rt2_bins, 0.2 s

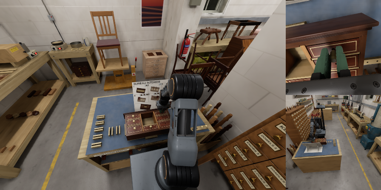R 469 -100 898, -1 0 -100, -1 -100 0, 15. Base. Head -11 44. Camera 20 151 1562, 70 -14 -70, -19 -98 0

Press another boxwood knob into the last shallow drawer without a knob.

0 127 128 124 128 128 128 255 128 128 128 128 128
